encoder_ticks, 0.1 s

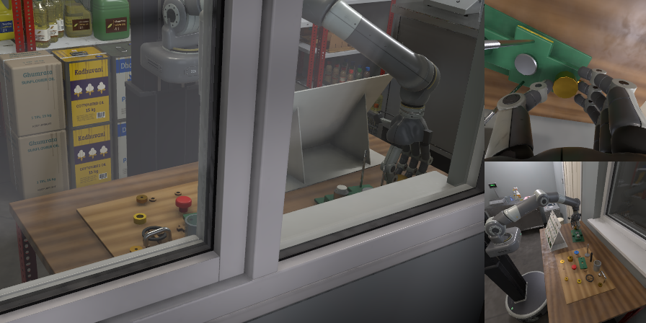R joints -13 67 18 51 -39 76 -92, 753 260 894, 1 0 -100, -16 99 0, 45, tips 0 -35 176, 30 31 178, 0 33 179, -30 31 178. Torso joints 803. Base. Camera 1800 -945 1641, -75 51 -43, 54 84 6
1899,2809,2248,2625,1601,2910,996,45,0,-35,176,30,31,178,0,33,179,-30,31,178,803,0,0,2048

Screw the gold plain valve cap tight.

1887,2806,2221,2623,1626,2910,1271,28,0,-16,170,30,23,176,0,22,176,-30,23,176,802,0,0,2048
